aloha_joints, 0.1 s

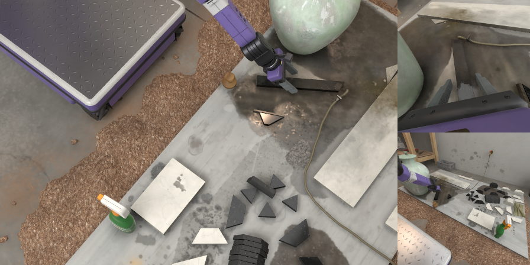R joints 124 -33 -95 35 4 -21 -70, 828 297 74, 52 34 -79, 55 -84 0, 66. Torso joints 20. Camera 1117 -647 1731, -24 32 -92, 79 61 0
[2.161, -0.582, -1.650, 0.616, 0.065, -0.369, -1.222, 0.60, 0.020]

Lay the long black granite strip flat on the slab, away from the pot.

[2.287, -0.596, -1.715, 0.461, 0.108, -0.285, -1.307, 0.60, 0.020]
